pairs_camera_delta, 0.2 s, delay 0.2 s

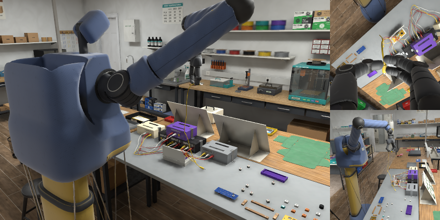R 181 -151 1532, 1 95 32, -12 -32 94, 1, tips 0 -15 159, 15 5 160, -15 12 160. Base. Camera 890, -1 -95 -30

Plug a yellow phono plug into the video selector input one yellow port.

position x=-7 y=-69 z=-20 rotation rx=-0.9 ry=-5.8 rz=-1.6 grip=-1 thumb thumb_x=+0 thumb_y=+2 thumb_z=-1 index index_x=+0 index_y=-2 index_z=-1 middle middle_x=+0 middle_y=-2 middle_z=-1
